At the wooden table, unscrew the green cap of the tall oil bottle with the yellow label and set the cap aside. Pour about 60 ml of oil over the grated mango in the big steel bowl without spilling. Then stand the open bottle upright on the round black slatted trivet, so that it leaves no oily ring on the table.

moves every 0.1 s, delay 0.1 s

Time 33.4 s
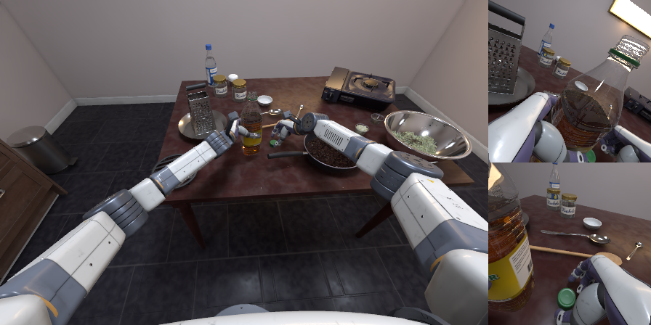C548 R533638413453588497493500600032t515514624i515579625m506543573r490541564l478540558e589579315 L509624406582546536540500408069t516495625i521412626m504411626r488410622l472412610e428601301

R505431494502499499500l501500501 L500496500
R513436484504497498500r500499501 L500491500t498447486r500508500l501504501
R523445470508494496500l500499501 L501483500
R532455458511491493500l500499501e555478464 L501474500
R538465449514489492500e556480456 L501467498
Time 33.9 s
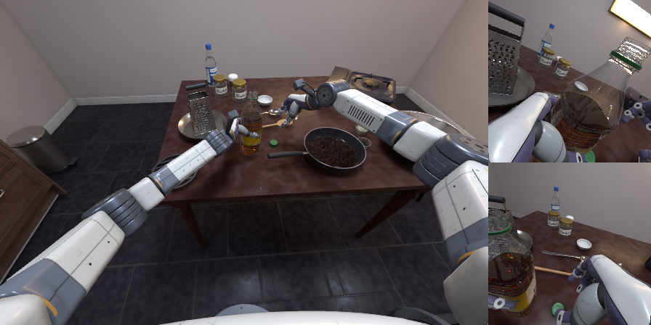C548 R538610407456590501489494599033t515514624i515579625m506544574r490540566l479540559e603568309 L509622406581546536540499408068t511494624i520412626m504411626r487410622l472412609e428600301

R541472446515489492500e553486448 L499461498t506448486i501518499l502505501
R542475445515489492500e549487442 L498459499t509448486
R541475446515488491500 L500458499
R541475445515488491500 L500459499t510448486m500516498l501503501
R542475445515488491500 L500460499e494481509
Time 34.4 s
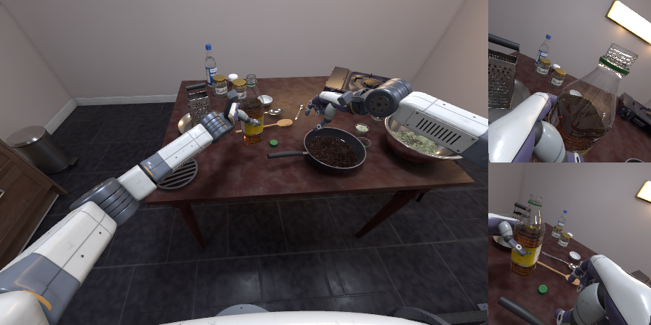C548 R558595382468593518470472591033t515514624i515579625m506544574r490540566l479539560e628560284 L509605406581546536540500408068t509494624i521412626m504410626r487410622l472414610e424594305

R541475447514489492500 L499464499e495482508
R534479456512491493500 L500472499t509448486i499519499r500508500e497486506
R524485470509493495500 L500481499e498491504
R514492483505495497500 L500489500t510448486e498494502
R506497493 L499494500e499497501
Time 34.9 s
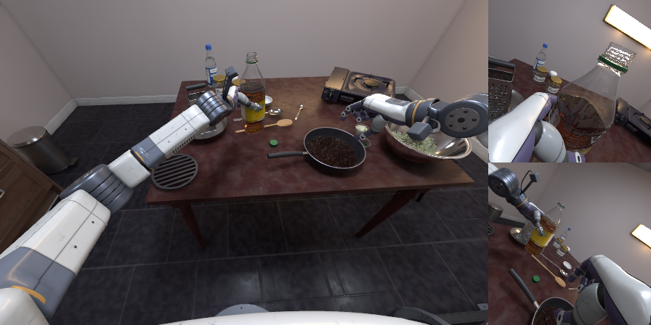C548 R577583359477591535450458576033t515514624i515579625m506544574r490540566l479539560e639551252 L509590406581546536540500408068t512494624i521411626m504410626r487410622l471414610e422586309

Le499499500
hold
hold
hold
hold
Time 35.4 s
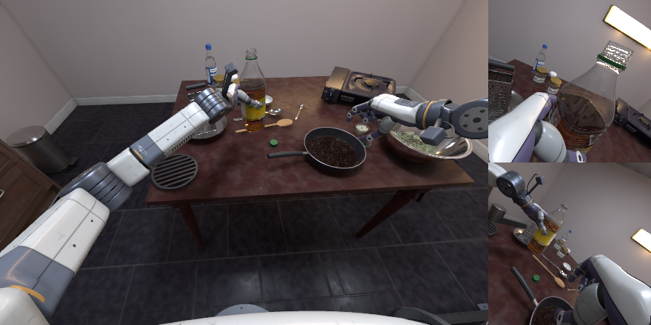C548 R578583358477591535449458575033t515514624i515579625m506544574r490540566l479539560e639550251 L509589406581546536540500408068t514494625i520411626m504410626r487411622l471414610e422586308

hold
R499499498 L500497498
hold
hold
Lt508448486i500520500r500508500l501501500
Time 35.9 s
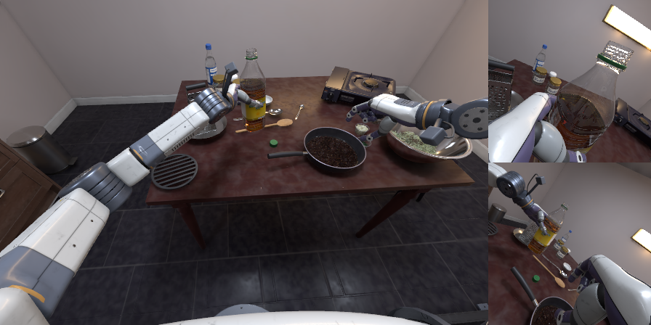C548 R577583358477591535449458575033t515514624i515579625m506544574r490540566l479539560e639550251 L509589406581546536540500408068t514494625i520411626m504410626r487411622l471414610e422586308

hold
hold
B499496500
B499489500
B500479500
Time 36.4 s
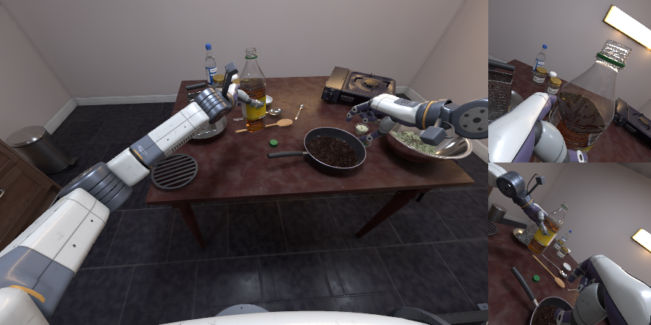C548 R578583358477591535449458575033t515514624i515579625m506544574r490540566l479539560e640550251 L509589406582546536540500408068t516494625i520410626m504411626r487412622l471416611e422586308

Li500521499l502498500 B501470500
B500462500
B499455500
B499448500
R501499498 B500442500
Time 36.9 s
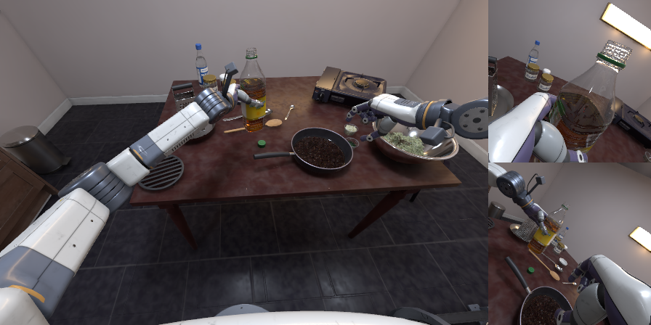C548 R578583358477591535449458575033t515514624i515579625m506544574r490540566l479539560e643550251 L509589406582546536540500408068t516494625i520410626m503411626r486412622l472414610e425586308

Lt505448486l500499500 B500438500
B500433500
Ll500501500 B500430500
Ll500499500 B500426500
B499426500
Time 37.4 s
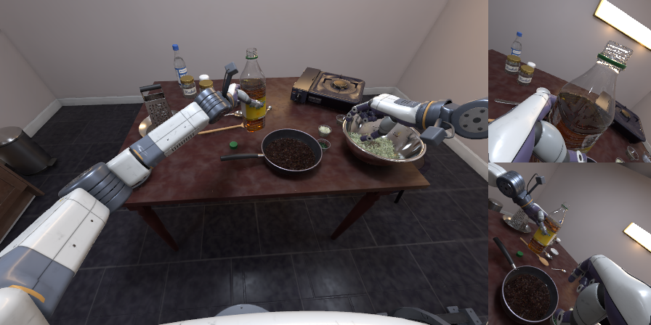C548 R578583358477591535449458575033t515514624i515579625m506544574r490540566l479539560e643550251 L509589406581546536540500408068t515494625i520411626m503411626r486411622l472413610e426586309

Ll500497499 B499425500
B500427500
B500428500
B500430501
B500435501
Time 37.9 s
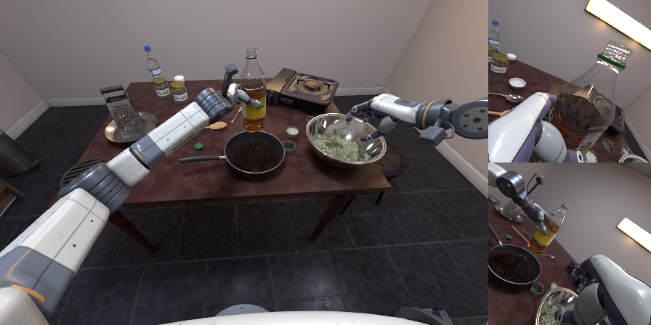C548 R578583358477591535449458575033t515514624i515579625m506544574r490540566l479539560e640550251 L509589406582546536540500408068t515494625i520410626m503411626r486411622l472410609e422586308

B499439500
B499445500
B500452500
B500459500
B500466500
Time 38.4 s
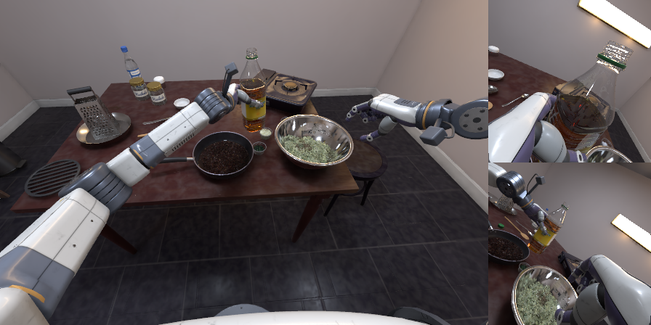C548 R577583358476591535449458575033t515514624i515579625m506544574r490540566l479539560e641550251 L509589406581546536540500408068t515494625i520410626m503411626r486411622l472410609e424586309

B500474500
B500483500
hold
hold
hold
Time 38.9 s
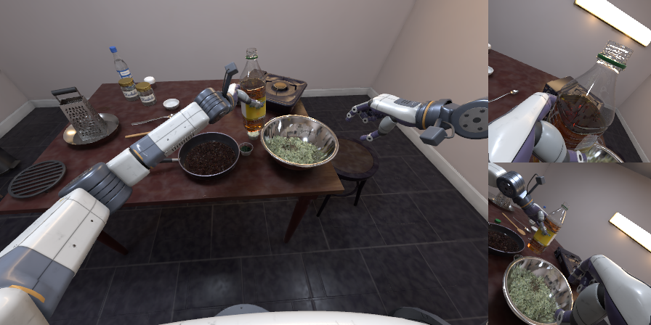C548 R577583358476591535449458575033t515514624i515579625m506544574r490540566l479539560e639550251 L508589406581546536540500408068t515494625i520411626m503411626r486411622l472410609e421586308

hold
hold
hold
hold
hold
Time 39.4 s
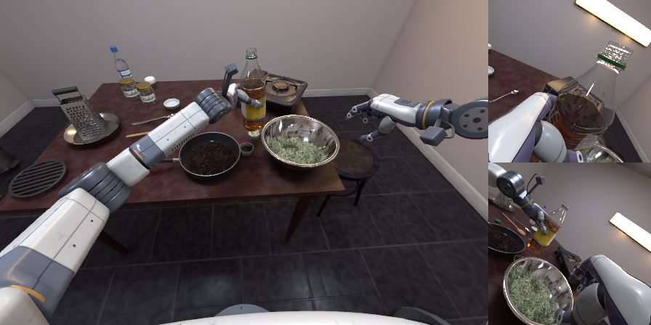C548 R577583358476591535449458575033t515514624i515579625m506544574r490540566l479539560e639550251 L509589406581546536540500408068t515494625i520410626m503411626r486411622l472410609e422586308

L499498499501500502500
L501499499502499505500
L504500499503499509500
L506500499504498512500
L506501499505498516500
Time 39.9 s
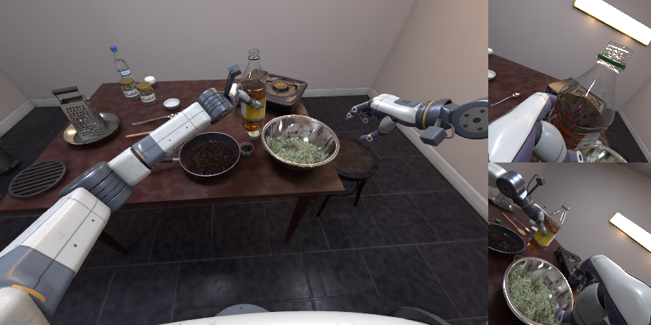C548 R578583358477591535449458575033t515514624i515579625m506544574r490540566l479539560e639550251 L509590406577551538541506409068t515494625i520411626m503411626r486411622l472410609e424585309

L506501500506498517500
L506502500506498518500
L507503499507497518500
L506503499507497519500t504448485m500515498r502507500l500499500e512491506
L507503499506498519500e513490506
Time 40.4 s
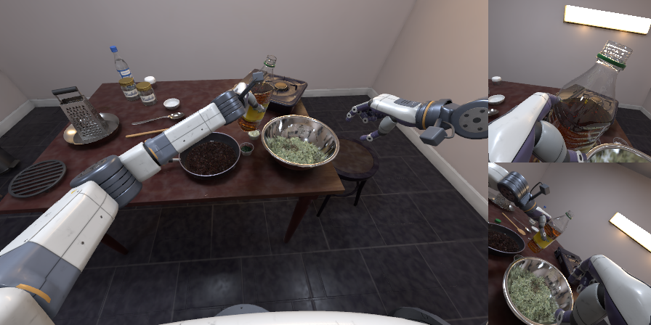C548 R578583358477591535449458575033t515514624i515579625m506544574r490540566l479539560e639550251 L512593407557567547540528413068t515494625i520411626m503411626r486411622l472410609e430582312

L506504500506498519500e513491505
L507506498506498518500l501502501e515494504
L506508498506498519500e514495503
L507509498506499519500e514495503
L505511498506500519500e512497502
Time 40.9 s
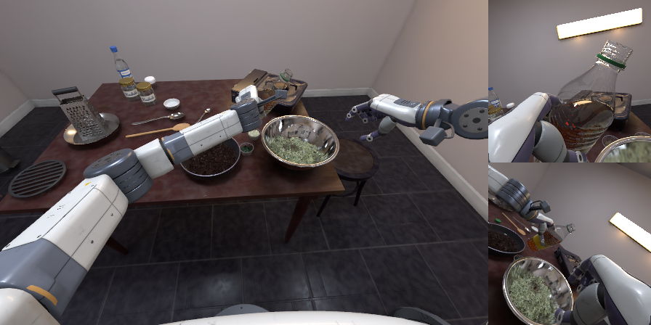C548 R578583358477591535449458575033t515514624i515579625m506544574r490540566l479539560e639551251 L515598407532576556530548418068t515494625i520411626m503411626r487411622l473411609e437579314

L505512497506500519500e513497502
L503512497505500519500e512498501
L503511498505500519500e513498501
L500510499505500519500e511498501
L500508498505500518500e510497501
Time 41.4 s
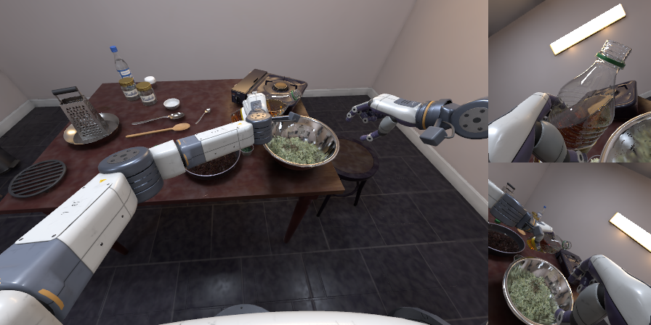C548 R578583358477591535449458575033t515514624i515579625m506544574r490540566l479539560e639550251 L516605407508577564512563423068t516494625i520411626m503411626r487412622l473411609e444579314

L498505499505500516500e507497501
L498502499504500514500e506497501
L496501499503500512500
L497499499503500510500
L498498499502500507500t504440479i500533495m501523496r500506499l500502501
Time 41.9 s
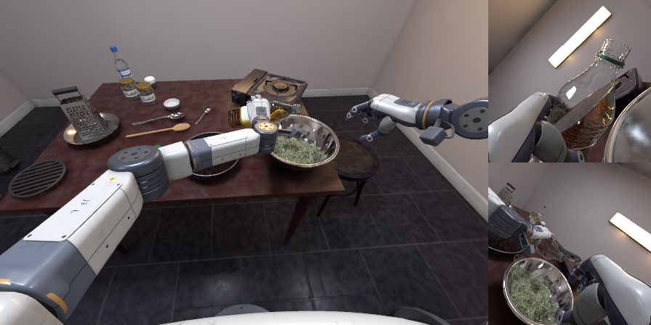C548 R578583358477591535449458575033t515514624i515579625m506544574r490540566l479539560e639550251 L514608407489572569496569427068t517494625i520411626m503411626r487412622l473411609e446578314

L499498499501500504500
hold
Lt503439478m501522495r501507499
hold
hold
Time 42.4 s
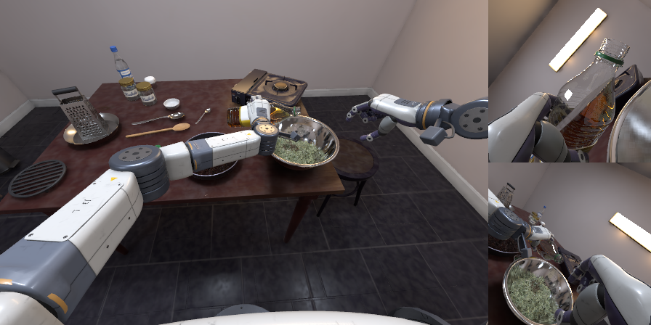C548 R578583358477591535449458575033t515514624i515579625m506544574r490540566l479539560e639550251 L513608408486570570493569428067t519495625i521412626m504413626r487414622l473414610e446578314

hold
hold
hold
L499496498501500503500
L499495498502500505500
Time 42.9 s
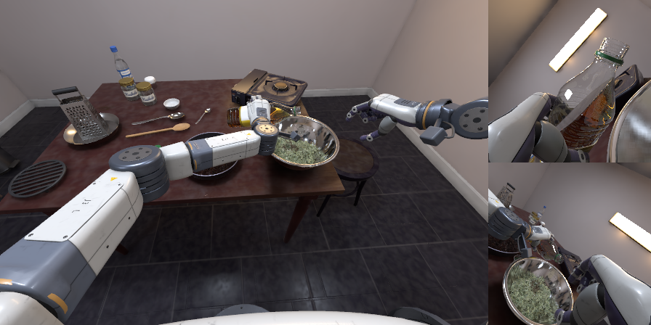C548 R578583358477591535449458575033t515514624i515579625m506544574r490540566l479539560e639550251 L513608408486570570493569428067t519495625i521412626m504413626r488414622l473414610e446578314

L498494498502500506500
L499495498501500506500i500533494m500523495r500507500
L499495498501500506500
L499495498502500506500
L499495498502500506500
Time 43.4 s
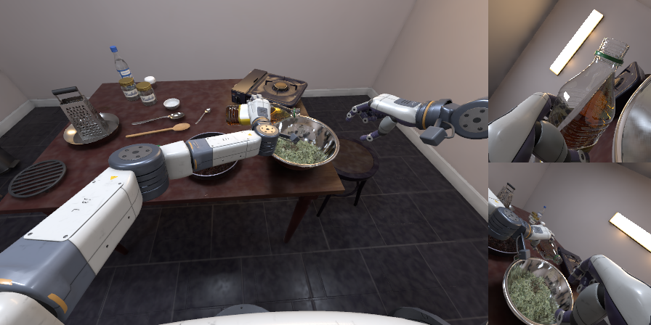C548 R578583358477591535449458575033t515514624i515579625m506544574r490540566l479539560e639550251 L512607408480567571486570430067t520495625i521413625m504413626r487415622l473414610e446577315

L499495497501500506500
hold
hold
hold
hold
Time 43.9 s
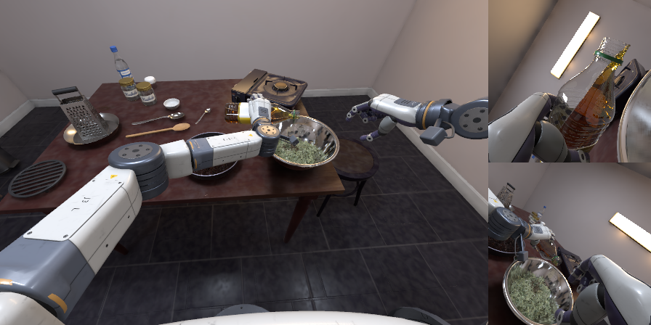C548 R578583358477591535449458575033t515514624i515579625m506544574r490540566l479539560e639550251 L511606407476565572482570431067t520495625i521413625m504413626r487415622l473414610e446576315

hold
hold
hold
hold
L500497499
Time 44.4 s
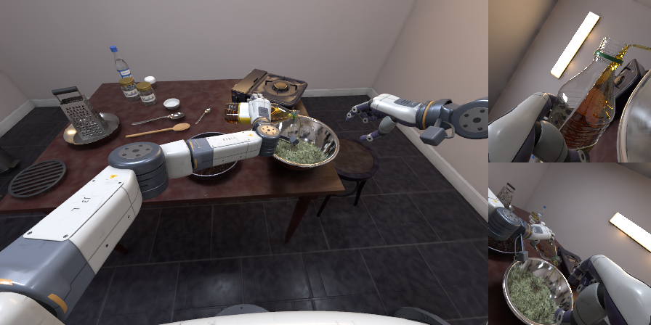C548 R578583358477591535449458575033t515514624i515579625m506544574r490540566l479539560e639550251 L511606407476565572482570431067t520495625i521413625m504413626r487415622l473414610e446576315

L500497499501500501500
L500496499
hold
hold
L500497498500500501500
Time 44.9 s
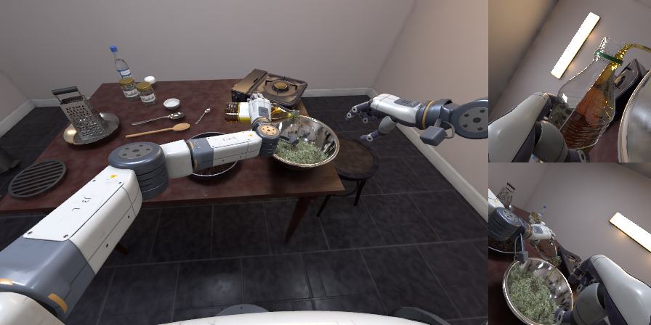C548 R578583358477591535449458575033t515514624i515579625m506544574r490540566l479539560e639550251 L511606407475564573481570432067t520495625i521413625m504413626r487415622l473414610e446576315

hold
hold
L501497499
hold
hold
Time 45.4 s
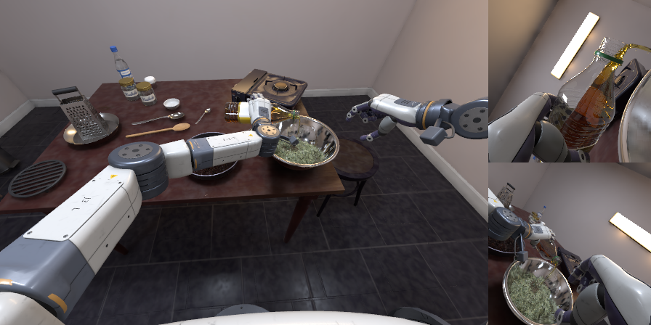C548 R578583358477591535449458575033t515514624i515579625m506544574r490540566l479539560e639550251 L511606407475564573481570431067t520495625i521413625m504413626r487415622l473414610e447576315

hold
hold
hold
hold
hold
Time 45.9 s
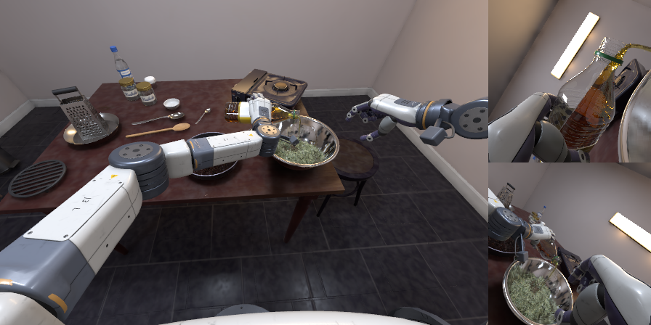C548 R578583358477591535449458575033t515514624i515579625m506544574r490540566l479539560e639550251 L511605407475564573481570431067t520495625i521413625m504413626r487415622l473414610e447576315

hold
hold
hold
hold
hold
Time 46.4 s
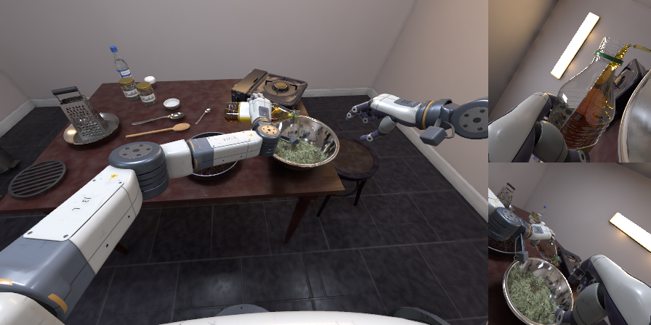C548 R578583358477591535449458575033t515514624i515579625m506544574r490540566l479539560e639550251 L511605407475564573481570431067t520495625i521413625m504413626r487415622l473414610e447576315

hold
hold
hold
hold
hold
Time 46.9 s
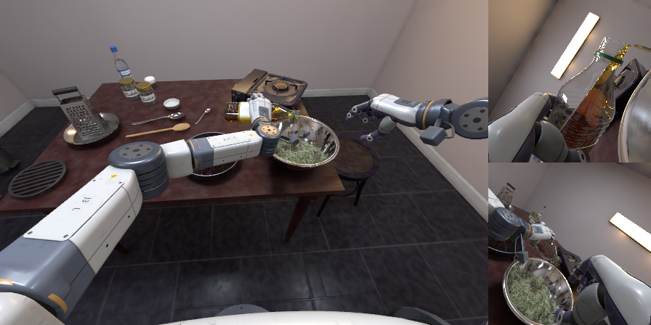C548 R578583358477591535449458575033t515514624i515579625m506544574r490540566l479539560e639550251 L511605407475564573481570431067t520495625i521413625m504413626r487415622l473414610e447576315

hold
hold
hold
hold
hold
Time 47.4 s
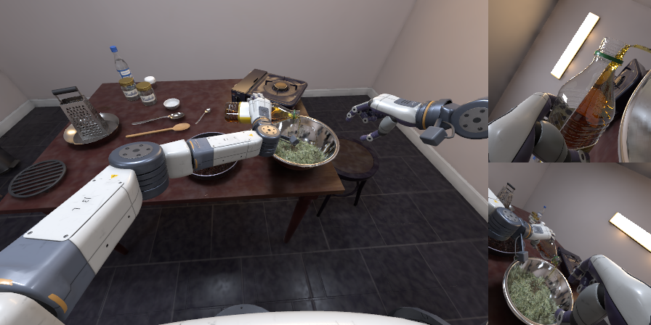C548 R578583358477591535449458575033t515514624i515579625m506544574r490540566l479539560e639550251 L511605407475564573481570431067t520495625i521413625m504413626r487415622l473414610e447576315

hold
hold
hold
hold
hold
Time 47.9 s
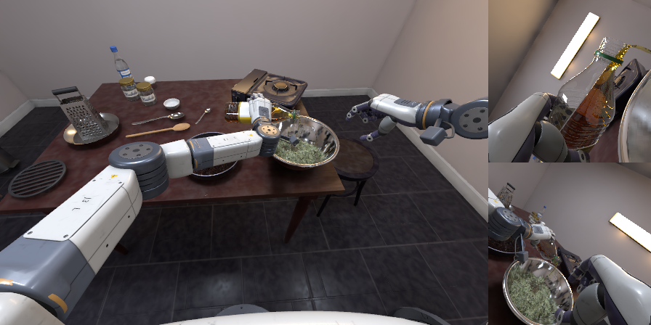C548 R578583358477591535449458575033t515514624i515579625m506544574r490540566l479539560e639550251 L511605407475564573481570431067t520495625i521413625m504413626r487415622l473414610e447576315

hold
hold
hold
hold
hold
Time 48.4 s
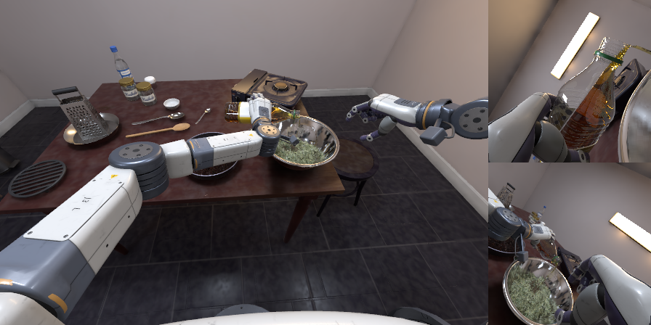C548 R578583358477591535449458575033t515514624i515579625m506544574r490540566l479539560e639550251 L511605407475564573481570431067t520495625i521413625m504413626r487415622l473414610e447576315

hold
hold
hold
hold
hold
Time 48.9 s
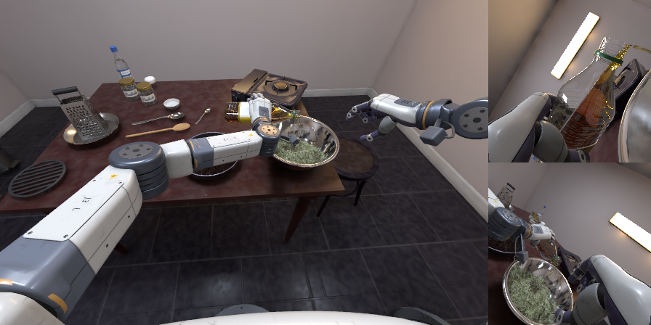C548 R578583358477591535449458575033t515514624i515579625m506544574r490540566l479539560e639550251 L511605407475564573481570431067t520495625i521413625m504413626r487415622l473414610e447576315

hold
hold
hold
hold
hold
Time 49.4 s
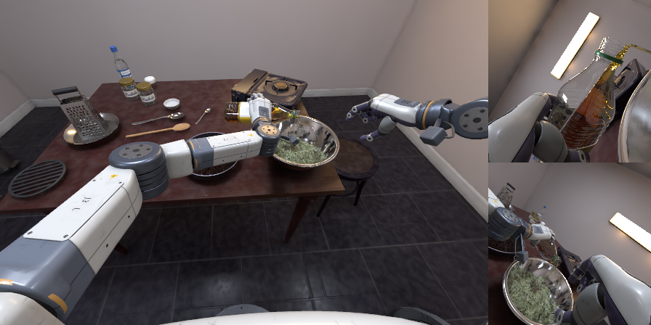C548 R578583358477591535449458575033t515514624i515579625m506544574r490540566l479539560e639550251 L511605407475564573481570431067t520495625i521413625m504413626r487415622l473414610e447576315

hold
hold
L501500499499500495500
L502503500498500490500
L503506500497500488500
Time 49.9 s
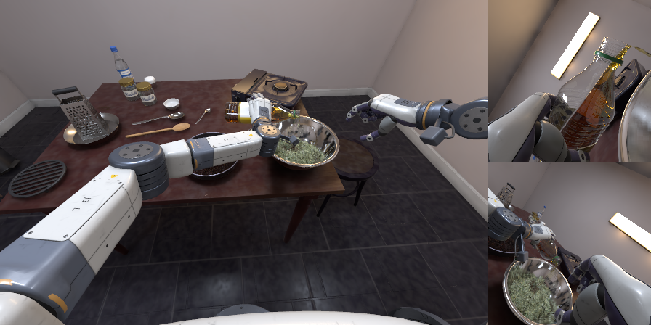C548 R578583358477591535449458575033t515514624i515579625m506544574r490540566l479539560e639550251 L512606407478566572484570431067t520495625i521413625m504413626r487415622l473414610e446577314

L503504500497500487500
L503498499496501485500
L501490498496501483500
L498485497496501482500
L494483496495501481500
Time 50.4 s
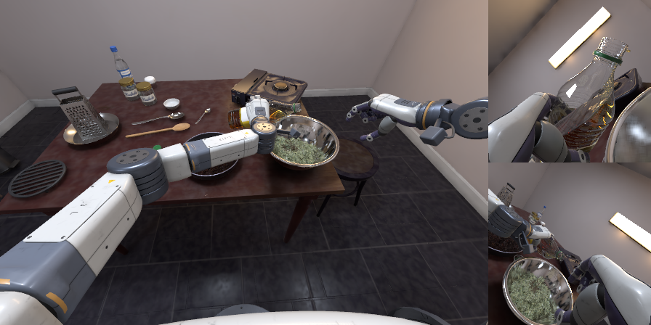C548 R578583358477591535449458575033t515514624i515579625m506544574r490540566l479539560e639550251 L514607407497574567502567426067t520495625i521413625m503413626r487415622l473414610e443580314

L490481495495501482500
L487480494495501481500e474499499
L483478493495501481500e470499497
L479477492495500481500e469500496
L473478489496498482500e466504492
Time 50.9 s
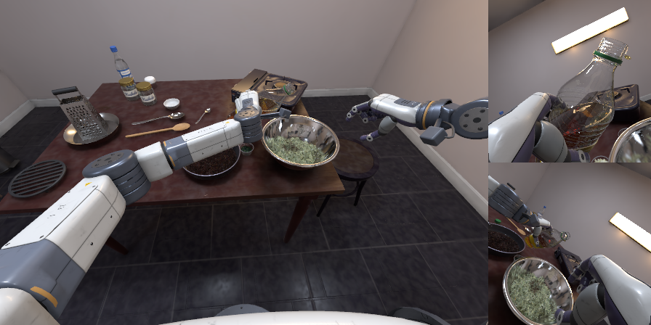C548 R578583358476591535449458575033t515514624i515579625m506544574r490540566l479539560e639550251 L509598405524576560522556420067t520495625i521413625m503413626r487415622l473414610e429581312

L466481485497497482500e463507489
L457487481498494483500e458510483
L450492478498492485500e456513478
L445497475499491486500e455514474
L445498474499491487500e455513471
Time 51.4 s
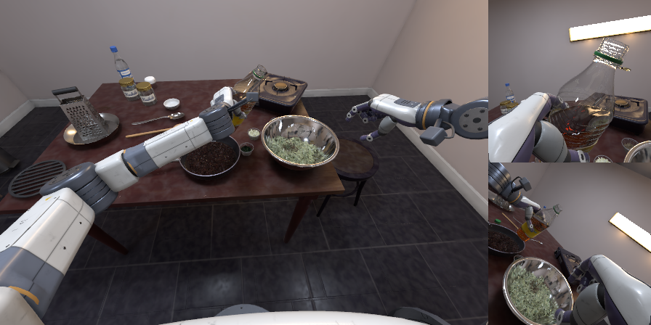C548 R578583358476591535449458575033t515514624i515579625m506544574r490540566l479539560e640550251 L489592397540569560544542421067t519495625i521413625m503413626r487415622l473414610e409587303

L445498474499491487500e457510469
L446498475499491487500e459507467
L445498475499490487500e461505465
L445498474499490487500e462503463
L446498474499490487500e463500462
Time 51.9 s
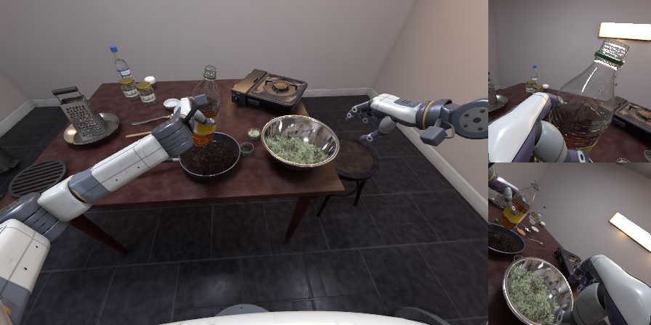C548 R578583358476591535449458575033t515514624i515579625m506544574r490540566l479539560e640550251 L462592385546560566565528429067t518495625i521413625m503413626r487414622l473414610e389590286

L447499475500491487500e466496461
L451498478500492488500e469493462
L459498481499493490500e475491468
L471498486499495493500e483492477
L482498491500496495500e489494485
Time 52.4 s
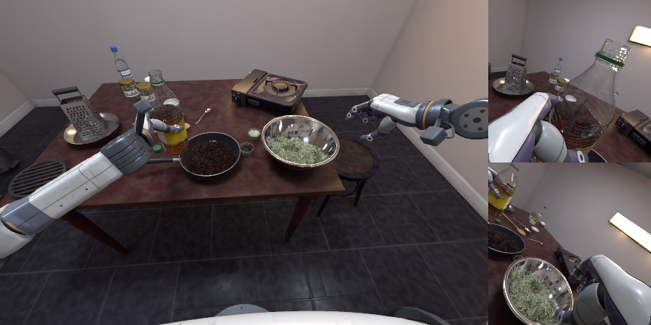C548 R578583358477591535449458575033t515514624i515579625m506544574r490540566l479539560e640550251 L440591375547552571578514438067t517495625i521413625m503413626r487414622l473414610e376588272

L493498495
hold
L500498499
hold
hold
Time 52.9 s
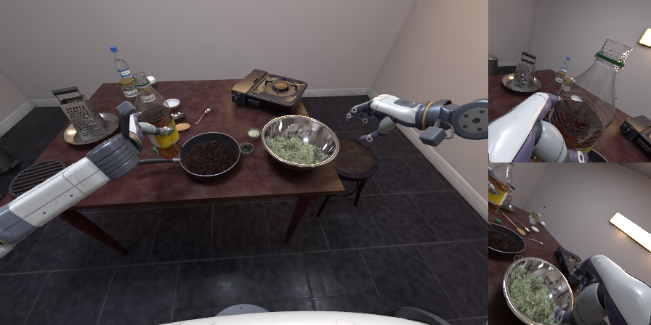C548 R578583358477591535449458575033t515514624i515579625m506544574r490540566l479539560e640550251 L435591373547549573580510441067t517495625i521413625m503413626r487414622l473414610e373587267

hold
hold
hold
hold
hold
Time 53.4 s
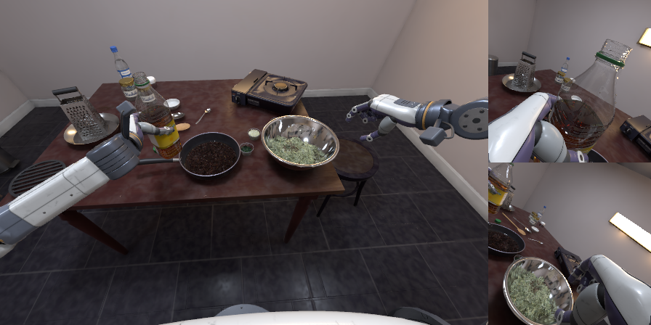C548 R578583358477591535449458575033t515514624i515579625m506544574r490540566l479539560e640550251 L435591373547550573580510441067t517495625i521413625m503413626r487414622l473414610e373587268

hold
hold
hold
hold
hold
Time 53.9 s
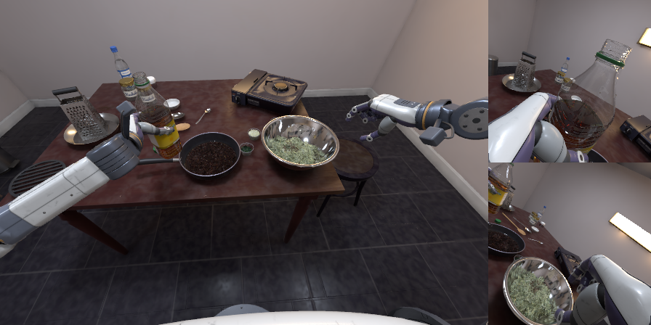C548 R578583358477591535449458575033t515514624i515579625m506544574r490540566l479539560e640550251 L435591373547550573580510441067t517495625i521413625m503413626r487414622l473414610e373587268

hold
hold
hold
hold
hold
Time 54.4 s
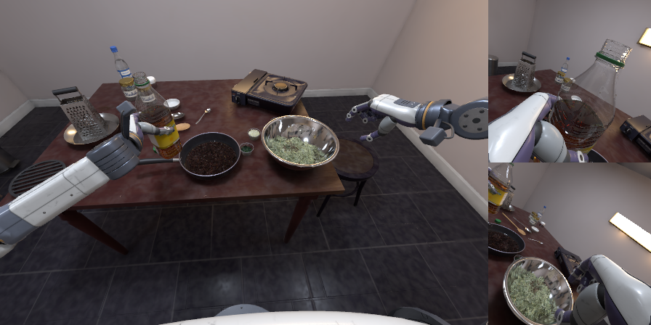C548 R578583358477591535449458575033t515514624i515579625m506544574r490540566l479539560e640550251 L435591373547550573580510441067t517495625i521413625m503413626r487414622l473414610e373587268

hold
hold
hold
hold
B500503500
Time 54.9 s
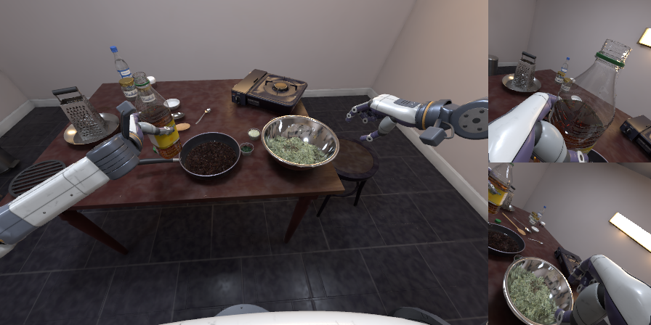C548 R578583358477591535449458575033t515514624i515579625m506544574r490540566l479539560e640550251 L435591373547550573580510441067t517495625i521413625m503413626r487414622l473414610e373587268

B500509500
B500518500
B500526500
B500535500
B500543500
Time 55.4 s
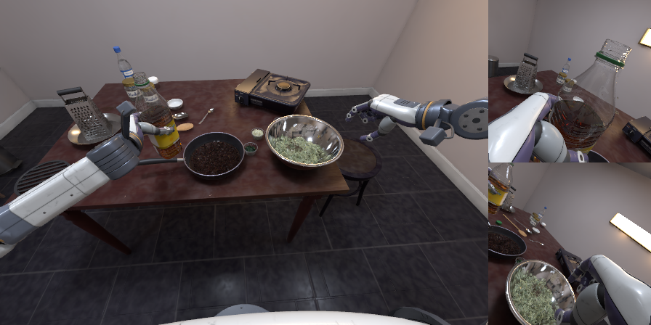C548 R577583358476591535449458575033t515514624i515579625m506544574r490540566l479539560e639550251 L435591373547550573580510441067t517495625i521413625m503413626r487414622l473414610e373587267

B500550499
B501555499
B501561500
B500566500
B500569500
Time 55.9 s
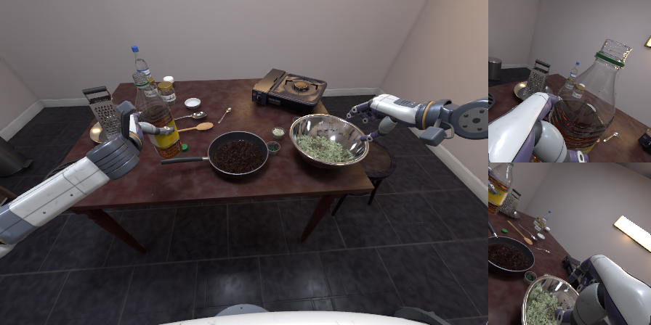C548 R577583358476591535449458575033t515514624i515579625m506544574r490540566l479539560e636550250 L435591373547550573580510441067t517495625i521413625m503413626r487414622l473414610e370587267

B500572500
B500574500
B501575499
B501575499
B500572500
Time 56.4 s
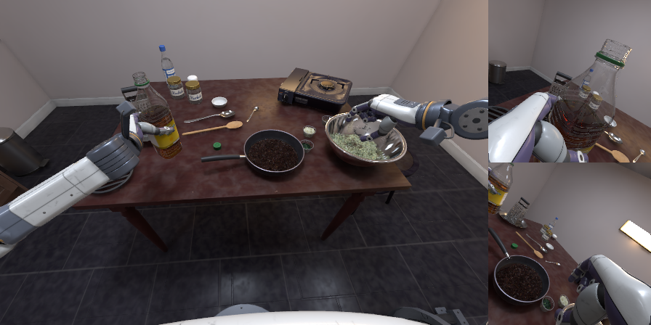C548 R578583358477591535449458575033t515514624i515579625m506544574r490540566l479539560e636550251 L435591373547549573580510441067t517495625i521413625m503413626r487414622l473414610e370587267

B500571500
B500567500
B500563499
B500558500
B500551500
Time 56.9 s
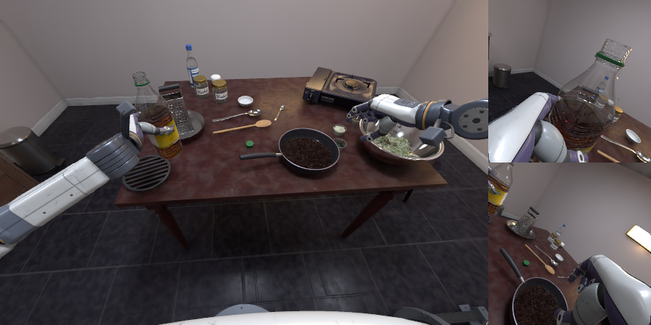C548 R578583358477591535449458575033t515514624i515579625m506544574r490540566l479539560e637550251 L435591373547549573580510441067t517495625i521413625m503413626r487414622l473414610e371587267

B500544500
B500537499
B500529500
B500521500
B500512500
